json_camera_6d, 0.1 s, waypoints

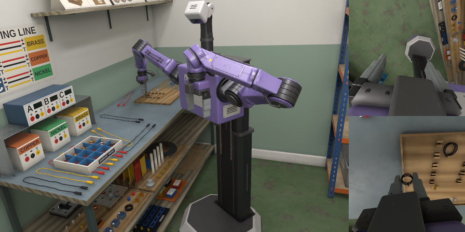R -222 -185 2174, 7 92 38, 24 -38 89, 28. L 93 -23 1145, 8 93 37, -52 -28 81, 94. Base. Camera 714, -8 -92 -37
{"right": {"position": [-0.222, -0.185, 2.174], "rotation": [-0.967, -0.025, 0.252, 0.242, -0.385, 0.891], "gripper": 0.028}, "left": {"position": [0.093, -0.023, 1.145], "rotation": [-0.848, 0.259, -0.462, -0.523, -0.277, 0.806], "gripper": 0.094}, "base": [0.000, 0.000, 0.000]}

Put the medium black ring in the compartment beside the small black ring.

{"right": {"position": [-0.249, -0.148, 2.089], "rotation": [-0.993, 0.045, 0.110, 0.085, -0.381, 0.921], "gripper": 0.001}, "left": {"position": [0.093, -0.023, 1.145], "rotation": [-0.848, 0.259, -0.462, -0.524, -0.278, 0.805], "gripper": 0.094}, "base": [0.000, 0.000, 0.000]}
